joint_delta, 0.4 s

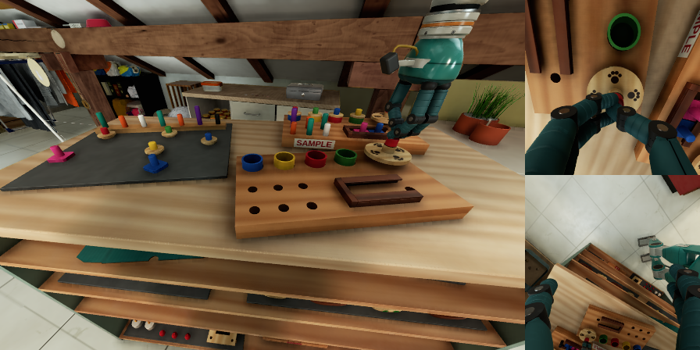R joints 93 89 -50 117 116 -106 -112, 358 -295 336, 0 1 -100, -98 21 0, 126, tips 0 -75 146, 12 74 147, -12 74 147. L joints 88 34 -67 58 -98 89 94, 595 119 100, 1 0 -100, 62 78 0, 0, tips 0 1 143, 12 -1 145, -12 -2 145. Torso joints 471. Base. Head 46 36. Camera 167 63 238, 57 58 -59, 72 -70 0

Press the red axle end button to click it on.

R504496500495499496500500 L492494495487494488493500t500481487i500517491m500516491 T499 B500500500 E500500
